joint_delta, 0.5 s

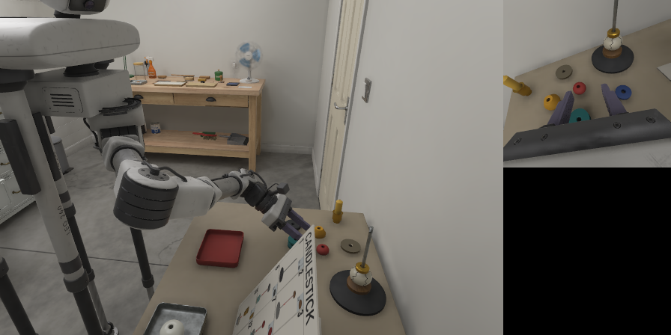R joints 59 96 -114 134 19 -76 -74, 746 -7 83, 81 -15 -57, -18 -98 1, 52. Torso joints 665. Base. Camera 692 -688 617, -12 89 -44, 99 14 0

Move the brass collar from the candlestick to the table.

R541541541360585629429500 B500500500
